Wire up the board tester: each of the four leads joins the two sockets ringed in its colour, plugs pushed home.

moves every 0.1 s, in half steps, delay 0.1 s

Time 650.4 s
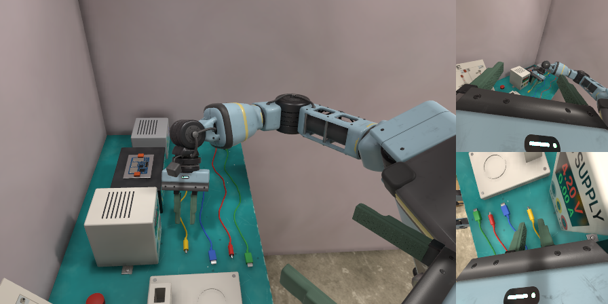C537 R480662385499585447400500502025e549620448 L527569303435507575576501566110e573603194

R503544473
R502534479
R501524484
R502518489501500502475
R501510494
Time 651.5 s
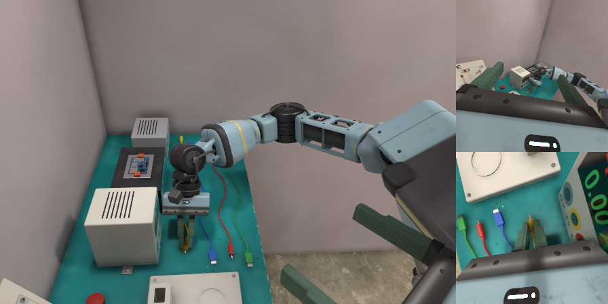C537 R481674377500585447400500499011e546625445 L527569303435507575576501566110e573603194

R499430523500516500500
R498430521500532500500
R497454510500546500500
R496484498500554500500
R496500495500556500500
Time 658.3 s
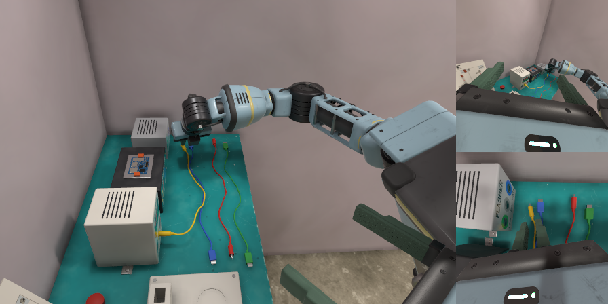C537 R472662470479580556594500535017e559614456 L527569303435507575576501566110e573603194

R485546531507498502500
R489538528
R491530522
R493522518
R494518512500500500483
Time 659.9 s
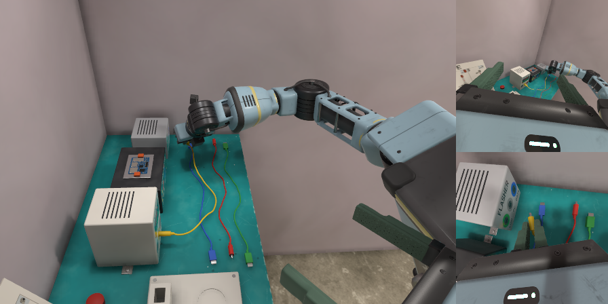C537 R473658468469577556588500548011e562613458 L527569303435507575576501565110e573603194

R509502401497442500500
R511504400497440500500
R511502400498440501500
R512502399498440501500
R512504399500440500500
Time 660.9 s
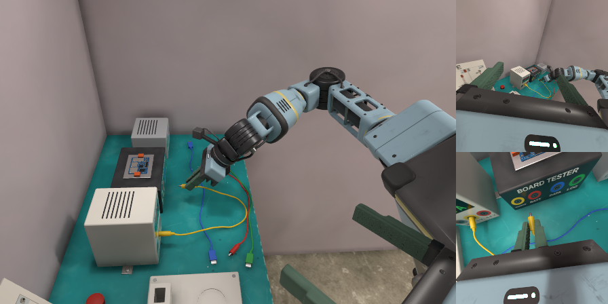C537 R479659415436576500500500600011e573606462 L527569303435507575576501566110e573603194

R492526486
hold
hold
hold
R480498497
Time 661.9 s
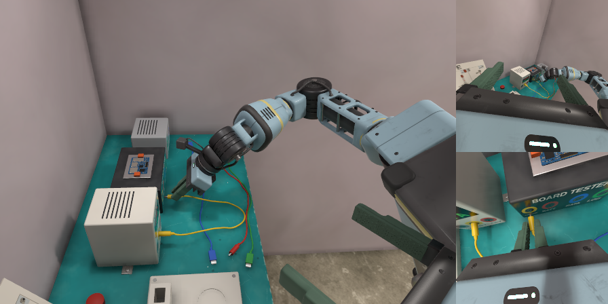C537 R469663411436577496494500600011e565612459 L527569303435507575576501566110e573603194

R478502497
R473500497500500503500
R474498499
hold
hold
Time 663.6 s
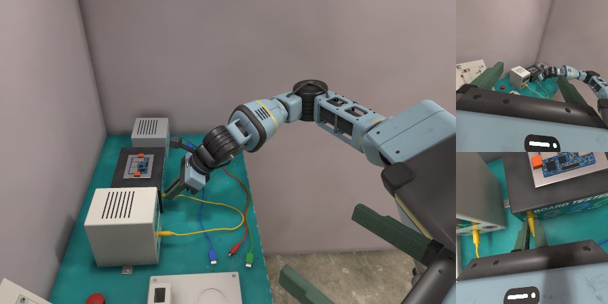C537 R465663411436577496494500600011e563614458 L527569303435507575575501566110e573603194

hold
R502500499500500500511
hold
hold
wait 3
R511478502
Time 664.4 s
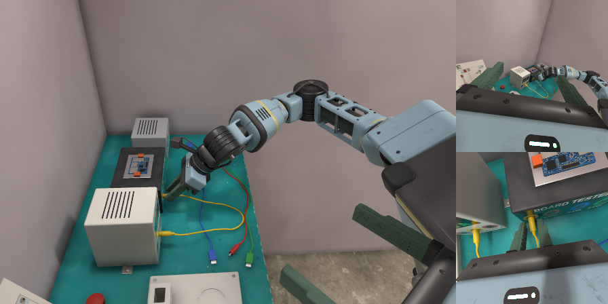C537 R466663411436576496494500600022e563614458 L527569303435507575576501566110e573603194

R523456501500498500500
R544436492500490497500
R565434480502480496500
R581454465502466493500
R589480449504452489500
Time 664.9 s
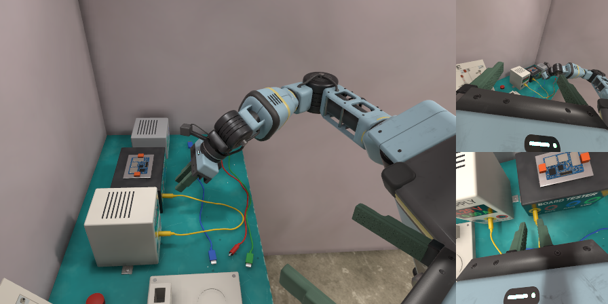C537 R475651409437577492486499599022e569608461 L527569303435507575576501565110e573603194

R591496445504448489500
R592502442504446489500
R593502444504446489500
R593504444504446489500
R584520443504450489500
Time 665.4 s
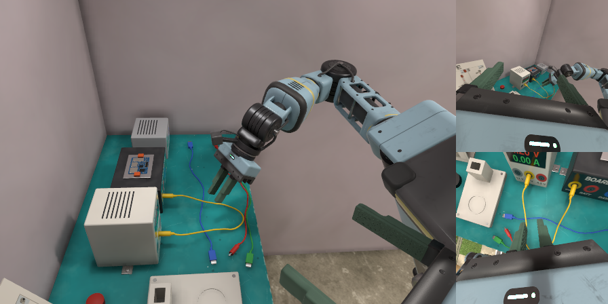C537 R500649394454584470443498582022e580600464 L527569303435507575576501565110e573603194

R571538445504456489500
R541546462502472493500
R513544478500488497500
R502526489
R499508498
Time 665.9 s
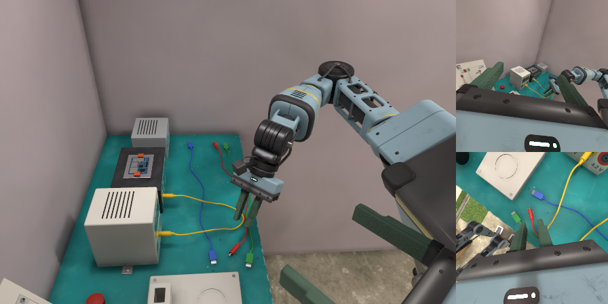C537 R514658382471587461420500560022e577602463 L527569303435507575576501566110e573603194

hold
hold
R497520492
R493538483
R489548478
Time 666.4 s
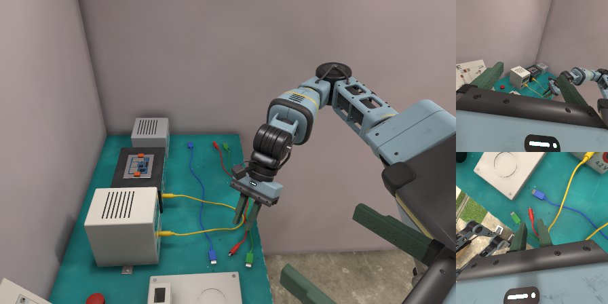C537 R514661381471587461420500560022e576603463 L527569303435507575576501566110e573603194

R487548480
R490542483
R492532486
R492524489
R494516492500500500478
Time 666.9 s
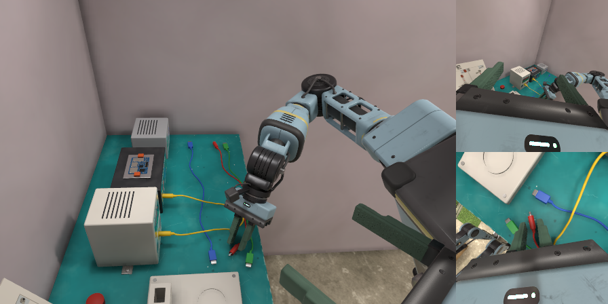C537 R511672377471587461420500560022e569611461 L527569303435507575576501566110e573603194

R498510497
hold
hold
hold
hold
R504476502
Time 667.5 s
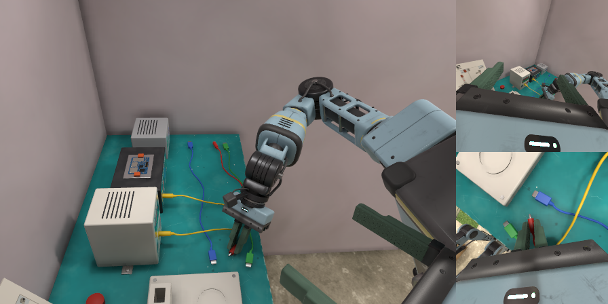C537 R510674375471587461420500560011e567613460 L527569303435507575576501566110e573603194

R506442508
R505408516500502500500
R500392520500508500500
R473410525500526500500
R445442526500544500500
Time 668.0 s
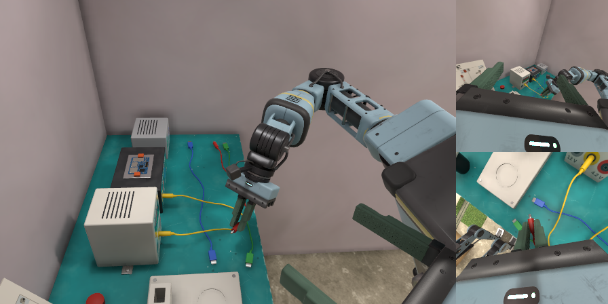C537 R510654379469587463423500564011e572606462 L527569303435507575576501566110e573603194

R425476523500556500500
R419498522501560502500e447522479
R419506522501560502500e447524475
R419510522501560502500e442528468
R425538520500556500500
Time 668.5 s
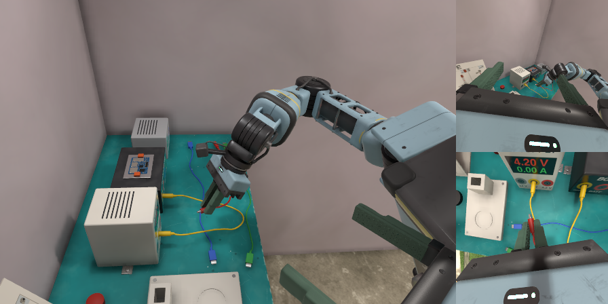C537 R490649386454587483466501594011e562610458 L527569303435507575576501566110e573603194

R432562515501546502500
R457568509501526502500
R482560503501510502500
R496536501
hold
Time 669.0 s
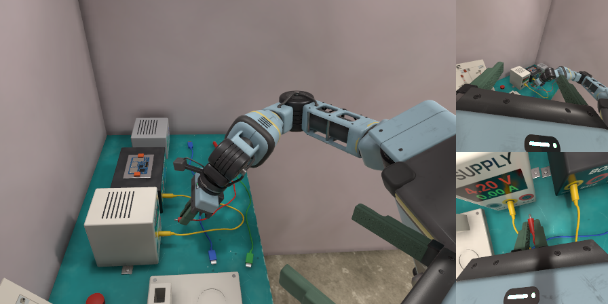C537 R478664389450587497494500600011e552619451 L527569303435507575576501566110e573603194

hold
hold
R482500499
R463500497
R460500497
R466500498
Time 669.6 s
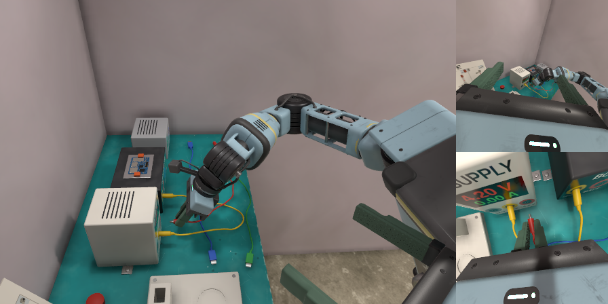C537 R475664389450587496493500600011e550620449 L527569303435507575576501566110e573603194

R473500497500500500500
R476500498
R477502499
R474502499
hold
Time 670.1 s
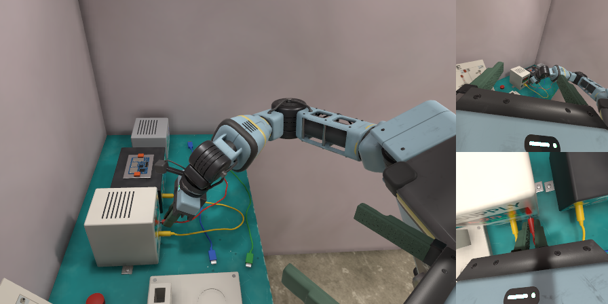C537 R468664388452587497493500600011e546622446 L528569303435507575576501565110e573603194

R480502500
hold
hold
R493502500
R501502502
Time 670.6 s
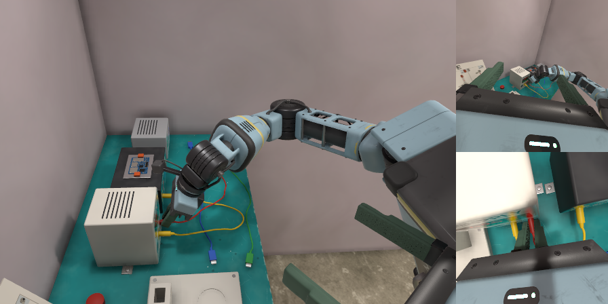C537 R467664388452588497493500600011e545622445 L528569303435507575576501566110e573603194

R503500500
hold
hold
R502500499500500500511
hold
R503500500
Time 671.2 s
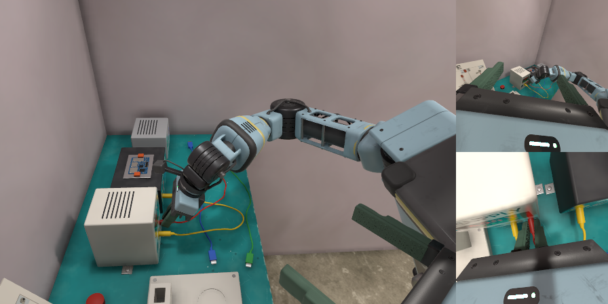C537 R467664388450587497493500600013e546622446 L527569303435507575576501566110e573603194

hold
hold
hold
R508474501e501484504
R518448507500502500500e506474511
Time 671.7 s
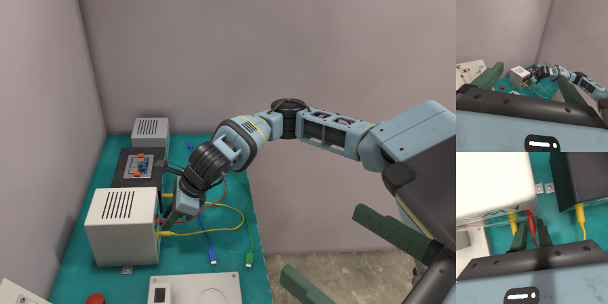C537 R467664388451587497493500600022e546622446 L527569303435507575576501566110e573603194

R529430529500512500500e518468521
R539428556502524499500
R541452589500538497500
R538484611499548498500
R537500621499552498500
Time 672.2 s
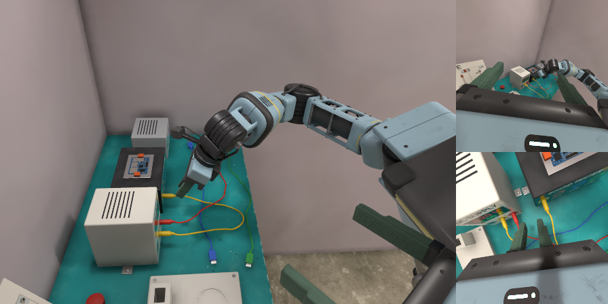C537 R476648400451587505511500599022e554614453 L527569303435507575576501565110e573603194

R539500623500554497500
R537500621500554497500
R537498621502554499500
R539498623502554499500
R539498620500554497500
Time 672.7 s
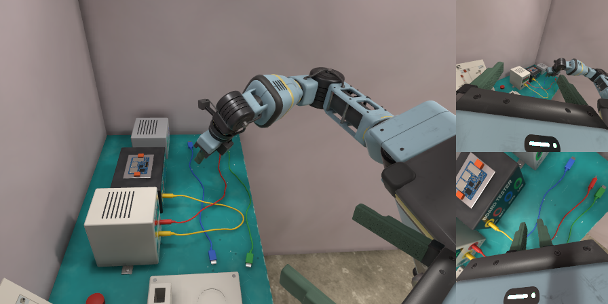C537 R488648436462588529562501578022e571606462 L527569303435507575576501565110e573603194

R541500619500554497500
R540504618502552499500
R534518614500548500500e529488506
R528534601500542500500e518500504
R517544570502526499500
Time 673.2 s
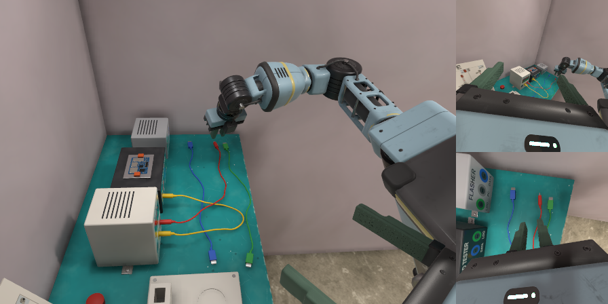C537 R498651468481588542591501540022e582599464 L527569303435507575576501565110e573603194

R505544536502510499500
R500528513
hold
R500500497500500500500
hold
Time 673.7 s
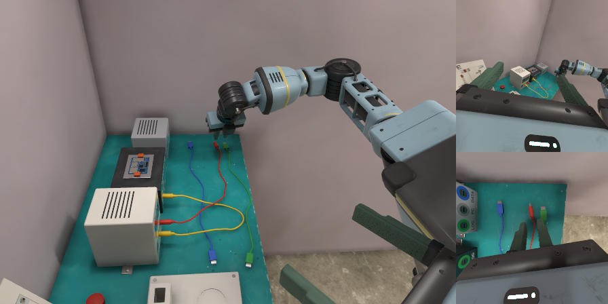C537 R500658476485588544594500533022e583600464 L527569303435507575576501566110e573603194

R498504501501500502497
R496518508508500504500
R492534516516502505500
R491544524514502505500
R490548530507500502500
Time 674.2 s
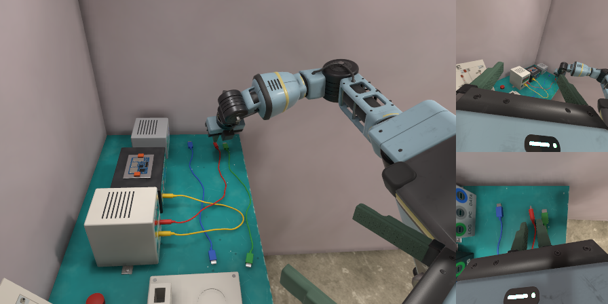C537 R498663478483584551595500532019e582601464 L527569303435507575576501566110e573603194

R492544526503500500500
R493536520
R495526516
R497518512501500502481
R498510507
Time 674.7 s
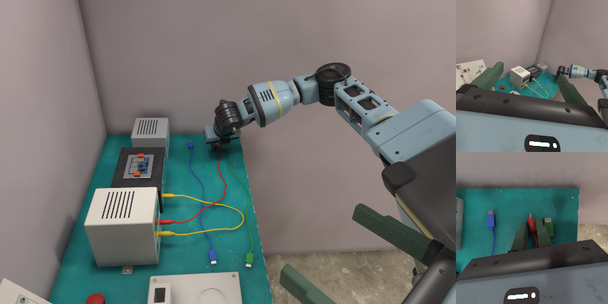C537 R496673484483583553595500532019e578603464 L527569303435507575576501566110e573603194

R500502503500500500500
R501502502
hold
hold
R502474496
R503442490
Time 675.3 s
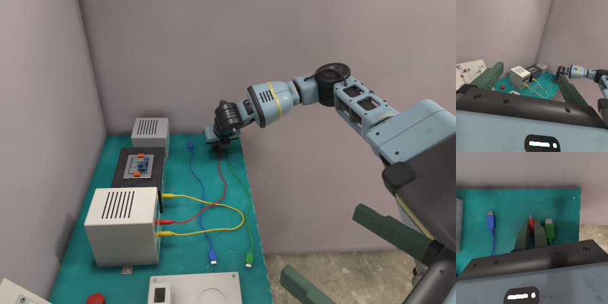C537 R496673485482583553595500532011e578604464 L527569303435507575576501566110e573603194

R503408480500498500500
R501392467500492500500
R490408446500474500500
R477440425500456500500
R470474413498446501500
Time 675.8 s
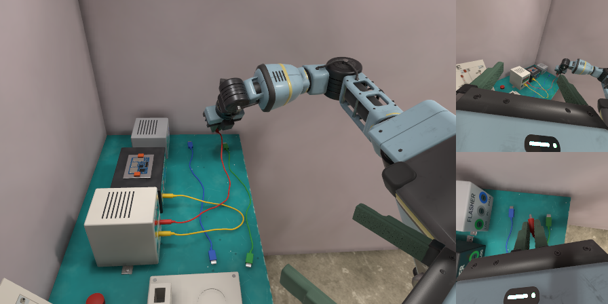C537 R495650475475583550590500544011e583599464 L527569303435507575576501566110e573603194

R468496409498442501500
R468506409500440500500
R467506408498440501500
R468506407498440501500
R470504408498440501500
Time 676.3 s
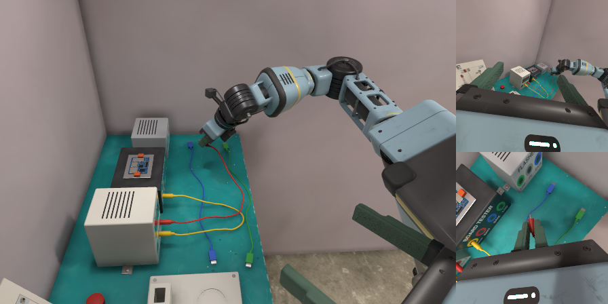C537 R486649450452583530553500585011e583599464 L527569303435507575576501566110e573603194

R471504407498440501500
R472510409498440501500
R471534417500446500500
R472558429500454500500
R481566457498472501500
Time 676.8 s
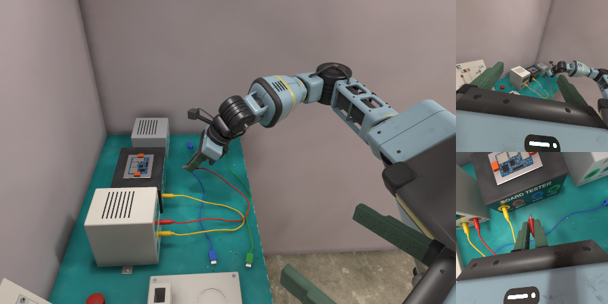C537 R478654426444583501502500600011e576603463 L527569303435507575576501566110e573603194

R489558486
R496532498
hold
hold
hold
R480500500
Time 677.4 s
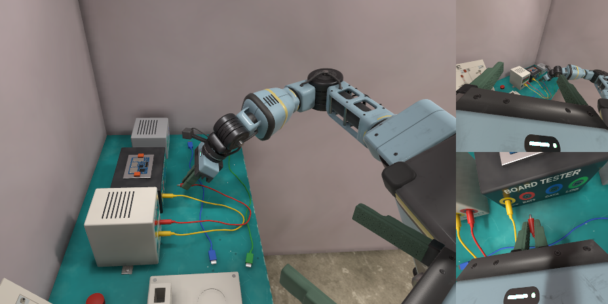C537 R476664422443582496493500600011e572607462 L527569303435507575576501566110e573603194

R460498500
R458498496
R464498499
R472500499
R476500498e478504491
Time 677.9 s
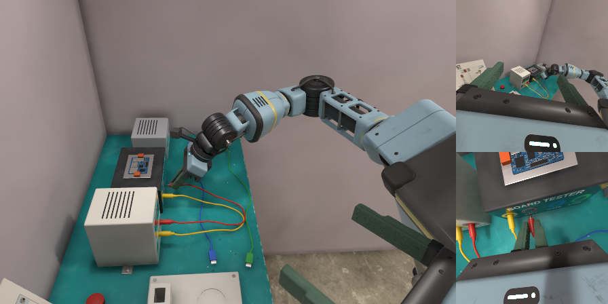C537 R467664422443582496493500600011e566611459 L527569303435507575575501566110e573603194

R477500499
R474500499501500502500
R477500499
R483500500
hold
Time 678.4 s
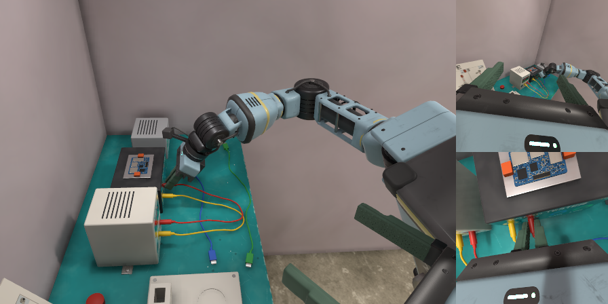C537 R464664421445583496493500600011e562612458 L528569303435507575576501565110e573603194

hold
R496500501
R503502500
R504502499
hold
hold
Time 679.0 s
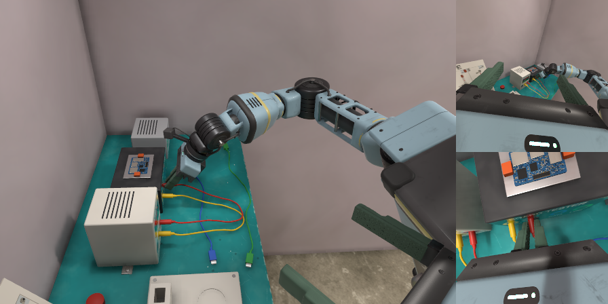C537 R464664421443582496493500600011e563612458 L527569303435507575576501566110e573603194

R502500499499500498511
hold
hold
hold
hold
